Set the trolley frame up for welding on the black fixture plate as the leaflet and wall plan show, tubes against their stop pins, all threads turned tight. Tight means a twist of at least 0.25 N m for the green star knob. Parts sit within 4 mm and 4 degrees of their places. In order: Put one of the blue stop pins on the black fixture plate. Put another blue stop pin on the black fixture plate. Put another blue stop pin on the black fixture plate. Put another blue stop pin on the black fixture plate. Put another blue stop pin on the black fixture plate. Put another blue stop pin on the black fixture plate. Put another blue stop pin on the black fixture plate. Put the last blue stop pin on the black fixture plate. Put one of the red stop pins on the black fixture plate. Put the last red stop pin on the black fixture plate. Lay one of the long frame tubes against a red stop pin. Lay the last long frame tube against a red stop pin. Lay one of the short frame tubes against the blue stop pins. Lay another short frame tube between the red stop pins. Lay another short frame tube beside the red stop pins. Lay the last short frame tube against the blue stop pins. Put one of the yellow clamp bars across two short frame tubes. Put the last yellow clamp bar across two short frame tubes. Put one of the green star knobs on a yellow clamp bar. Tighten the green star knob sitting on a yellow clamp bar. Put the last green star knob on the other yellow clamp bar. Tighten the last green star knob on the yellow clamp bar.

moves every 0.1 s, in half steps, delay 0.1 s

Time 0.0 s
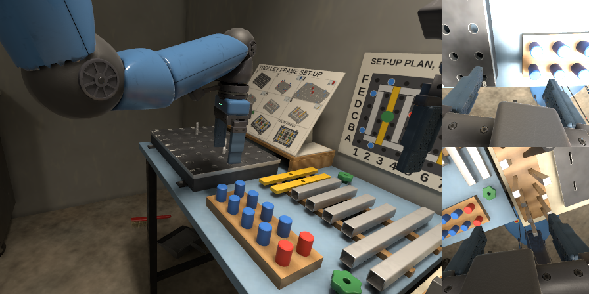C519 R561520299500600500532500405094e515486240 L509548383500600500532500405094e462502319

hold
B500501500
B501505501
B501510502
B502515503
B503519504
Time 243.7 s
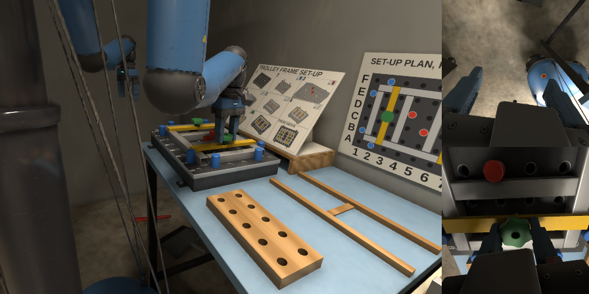C519 R510554426500600500584500555043e483507351 L399548530500600500582500442094e398502452

R498500501500616500500
R500500500500616500500
R500500500500616500500
R500500500500616500500
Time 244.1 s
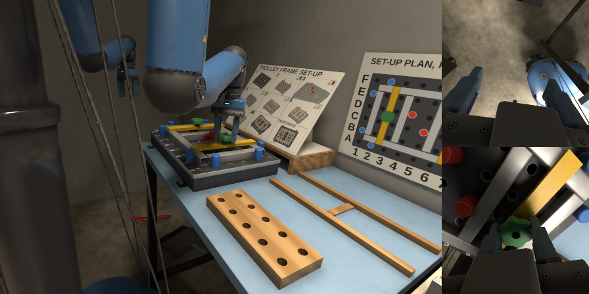C519 R510554426500600500595500469043e483507351 L399548530500600500582500442094e398502452

R500500500500616500500
R500500500500614500500
R500500500500616500500
R500500500500616500500
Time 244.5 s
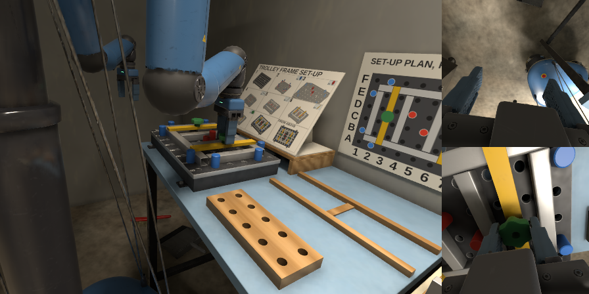C519 R510554426500600500536500407043e483507351 L399548530500600500582500442094e398502452

R500500500500610500500
R500500500500582500500
R500500500500552500500
R500500500500542500500
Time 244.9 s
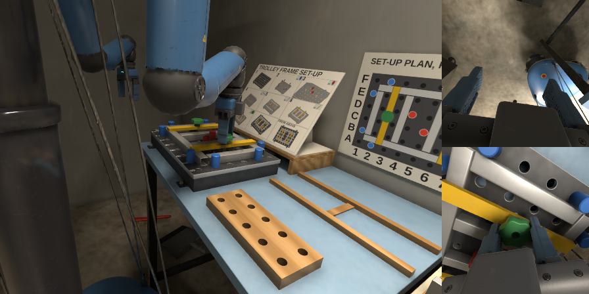C519 R510554426500600500460500408043e483507351 L399548530500600500582500442094e398502452

R500500500500540500500
R500500500500538500500
R500500500500542500500
R500500500500570500500
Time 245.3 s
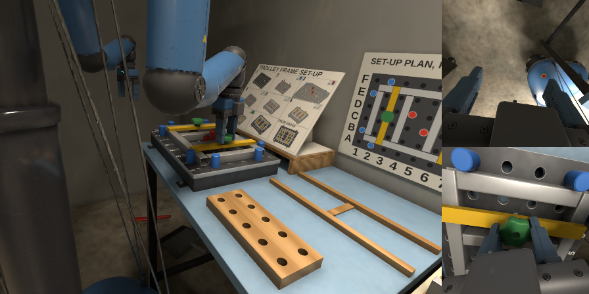C519 R510554426500600500434500425043e483507351 L399548530500600500582500442094e398502452

R500500500500600500500
R500500500500612500500
R499500498500608500500
R499500498500566500500
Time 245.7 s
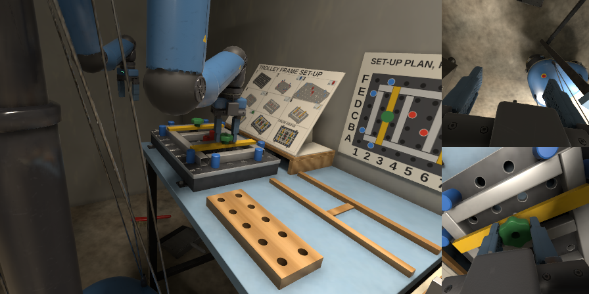C519 R510554426500600500400500494043e483507351 L399548530500600500582500442094e398502452

R499500498500522500500
hold
hold
R499500498500490500510
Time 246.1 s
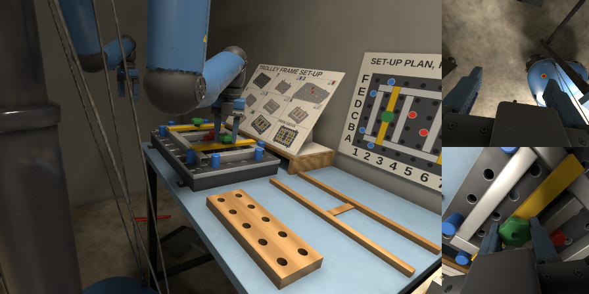C519 R510554426500600500401500514043e483507351 L399548530500600500582500442094e399502452

R499500498500474500509
R499500498500438500500
R499500498500404500500
R500500500501390502500
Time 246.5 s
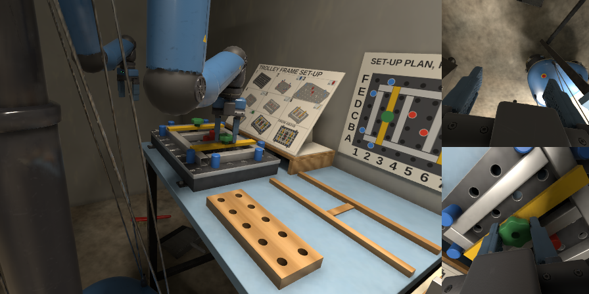C519 R510554426500600500402500479052e483507351 L399548530500600500582500442094e398502452

R500500500501388502500
R500500500500388500500
R500500500500388500500
R501500502500386500500
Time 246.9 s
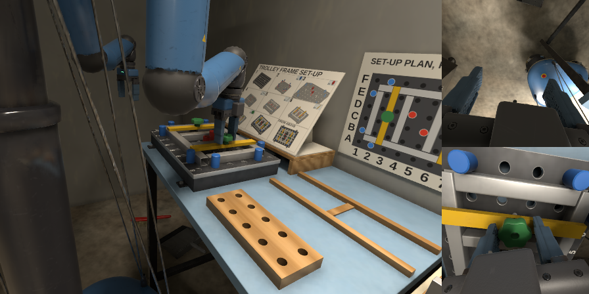C519 R509554425500600500443500418052e483507351 L399548530500600500582500442094e398502452

R500498500500386500500
R500498500500388500500
R500500500500388500500
R500500500500388500500
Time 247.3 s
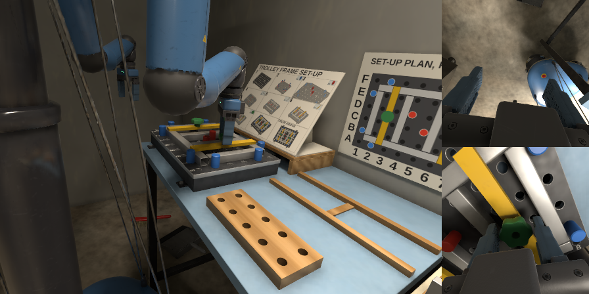C519 R510554426500600500526500404052e483507351 L399548530500600500582500442094e398502452

R500500500500386500500
R500500500500386500500
R500500500500388500500
R499500498500388500500
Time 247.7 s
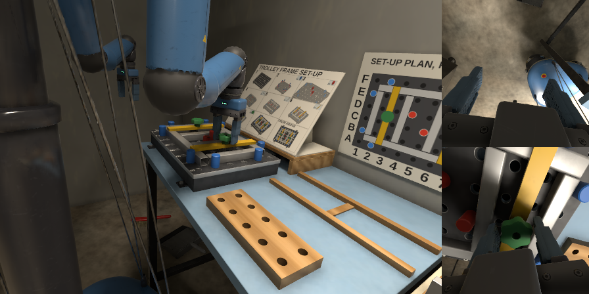C519 R510554426500600500591500458052e483507351 L399548530500600500582500442094e398502452

R499500498500388500500
R500500500500388500500
R500498500500386500500
R500498500500386500500
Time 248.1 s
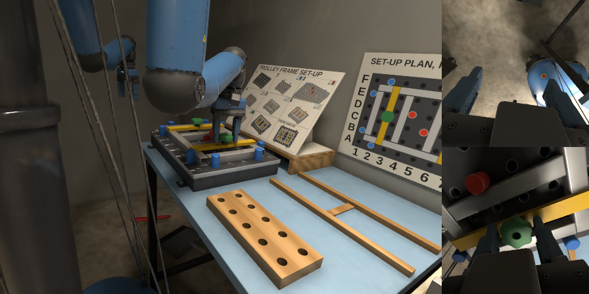C519 R509554426500600500586500552052e483507351 L399548530500600500582500442094e398502452

R500500500500388500500
R500500500500388500500
R500500500500394500500
R500500500500436500500
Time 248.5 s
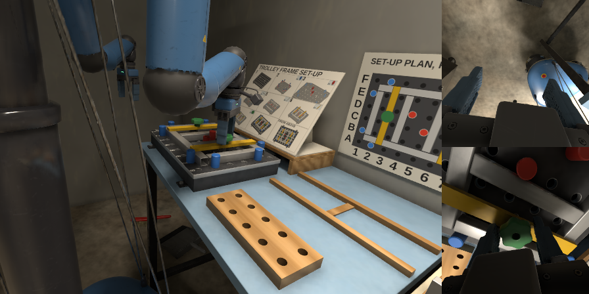C519 R509554426500600500526500597052e483507351 L399548530500600500582500442094e398502452

R500500500500478500500
hold
hold
hold
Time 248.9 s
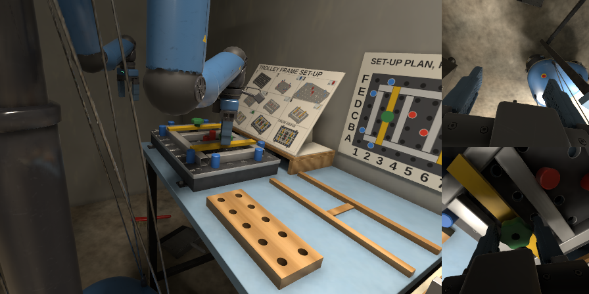C519 R509554426500600500497500600052e483507351 L399548530500600500582500442094e398502452

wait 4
R499500498500510500481
R499500498500526500500
R500500500500558500500
R500500500500588500500
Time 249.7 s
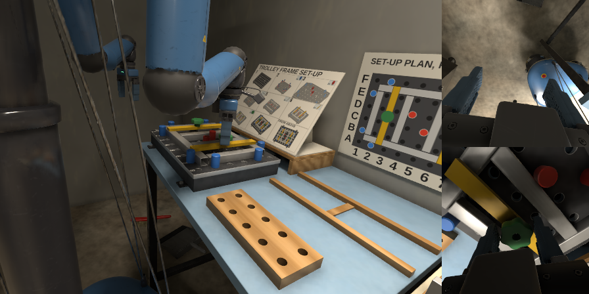C519 R509554426500600500507500600052e483507351 L399548530500600500582500442094e398502452

R502500499500602500500
R500500497500606500500
R500500497500606500500
R500500497500606500500
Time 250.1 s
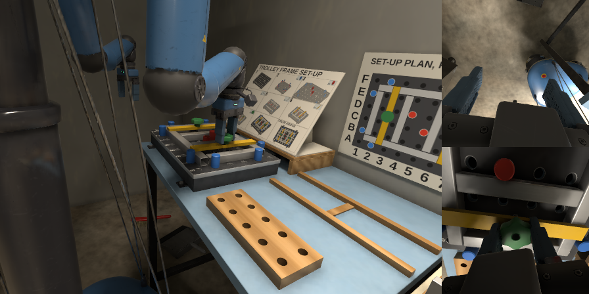C519 R509554426500600500572500569042e483507351 L399548530500600500582500442094e398502452

R500500497500606500500
R500500497500606500500
R499500496500606500500
R499500496500606500500
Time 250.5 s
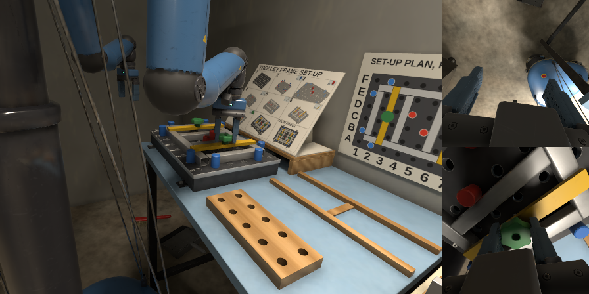C519 R510554426500600500599500485042e483507351 L399548530500600500582500442094e399502452

R498500497500606500500
R498500497500606500500
R498500497500606500500
R498500497500606500500
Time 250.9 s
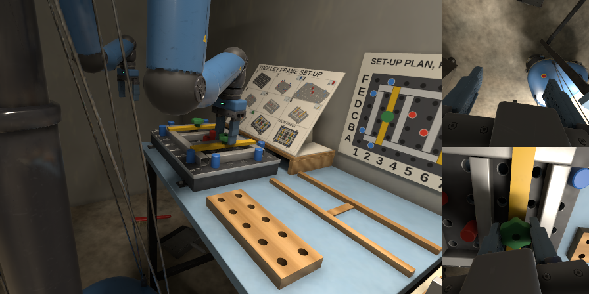C519 R510554426500600500565500424042e483507351 L399548530500600500582500442094e399502452

R498500497500604500500
R496500498500606500500
R496500498500606500500
R496500498500598500500
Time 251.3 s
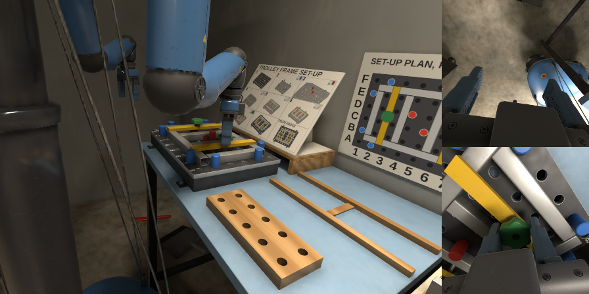C519 R510554426500600500489500401042e483507351 L399548530500600500582500442094e399502452

R497500500500560500500
hold
R497500500
R497500500501500502500
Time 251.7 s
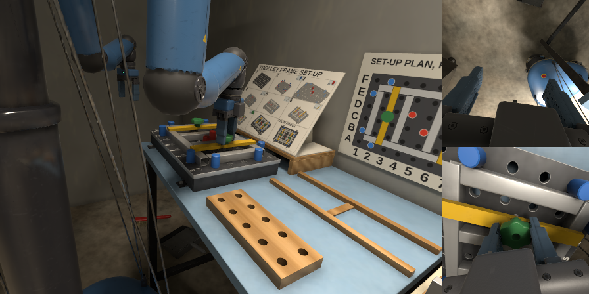C519 R510554426500600500445500416042e483507351 L399548530500600500582500442094e399502452

hold
hold
R497500500500524500500
R496500501500550500500
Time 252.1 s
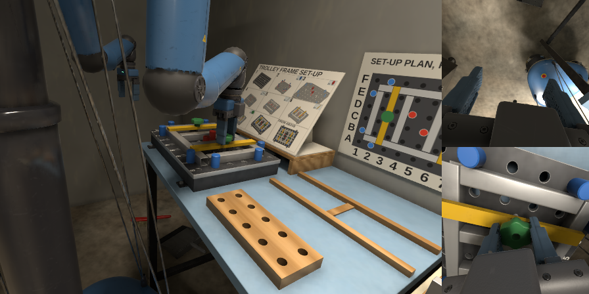C519 R510554426500600500445500417042e483507351 L399548530500600500582500442094e398502452

R496500501500556500500
R496500501500556500500
R496500501500558500500
R496500501500554500500
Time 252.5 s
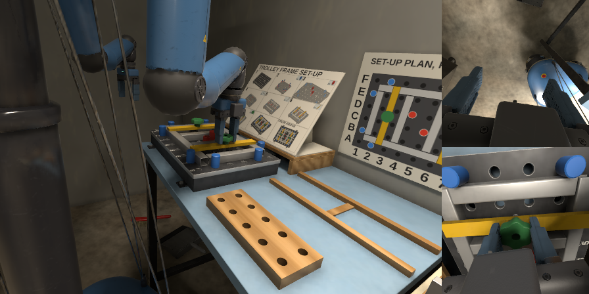C519 R510554425500600500414500449042e483507351 L399548530500600500582500442094e399502452

R496500501500538500500
R497500500500524500500
R499500498500516500500
R498500497500514500500
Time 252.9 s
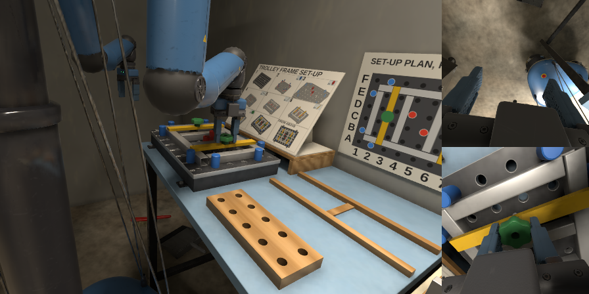C519 R510555426500600500404500471043e483507351 L399548530500600500582500442094e398502452

R498500497500514500500
R498500497498514501500
hold
hold
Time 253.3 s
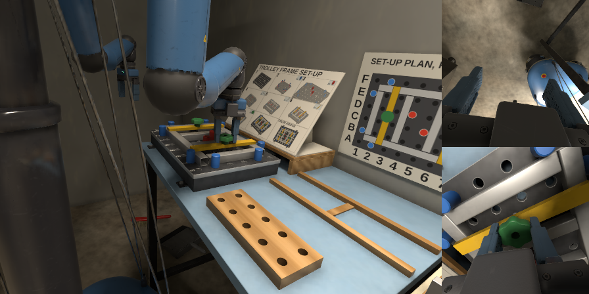C519 R510555426500600500402500478043e483507351 L399548530500600500582500442094e398502452

R499500498500500500500
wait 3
R499498498500500500512
hold
R498498497500502500500
hold
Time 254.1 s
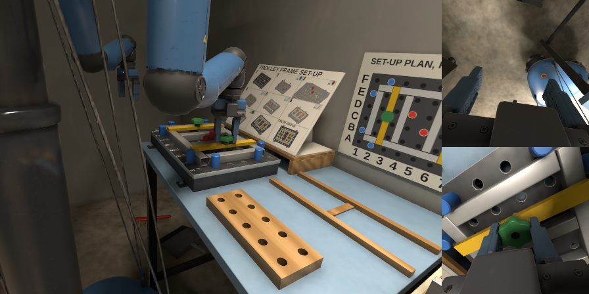C519 R510555426500600500402500479043e483507351 L399548530500600500582500442094e398502452

R498498497500502500500
R500498500
R500498500
R500482500
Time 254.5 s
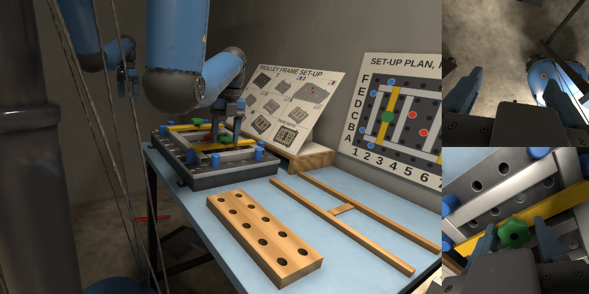C519 R509554425500600500402500480055e483507351 L399548530500600500582500442094e398502452

R500458500
R500430500510500497500
R499408498520500493500
R496400491526500491500
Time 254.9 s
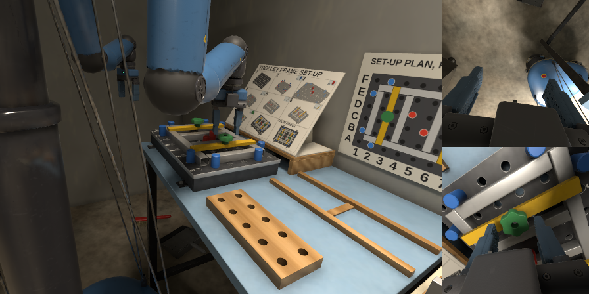C519 R509545426501600503402502480055e483507351 L399548530500600500582500442094e398502452

R493402480529500489500
R492418476525500490500
R492442479518500494500
R496468488510500497500
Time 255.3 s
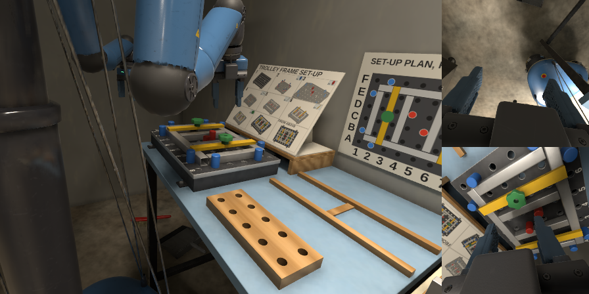C519 R508523422509597524403514481055e480505341 L399548530500600500582500442094e398502452

hold
hold
hold
hold
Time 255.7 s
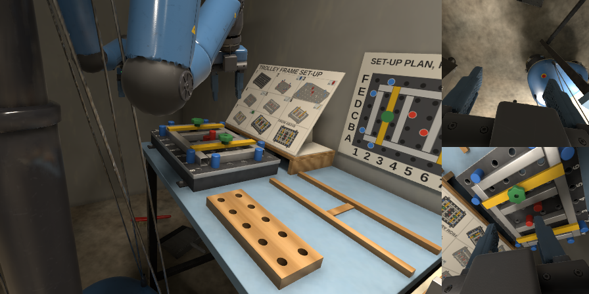C519 R508520421510596527403515482055e479505340 L399548530500600500582500442094e398502452

hold
hold
hold
hold
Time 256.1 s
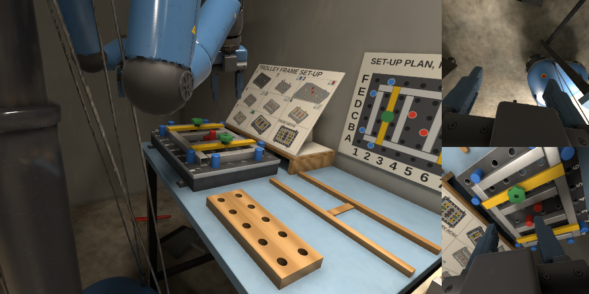C519 R508520421510596527403515482055e479505340 L399548530500600500582500442094e398502452

hold
hold
hold
hold
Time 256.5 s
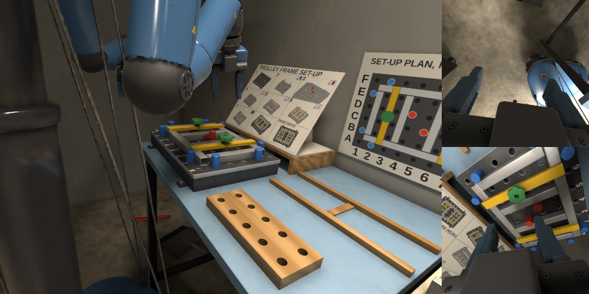C519 R508520421510596527403515482055e479505340 L399548530500600500582500442094e398502452

hold
hold
hold
hold
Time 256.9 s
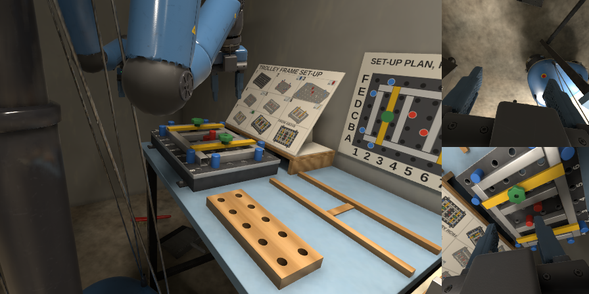C519 R508520421510596527403515482055e479505340 L399548530500600500582500442094e398502452

done
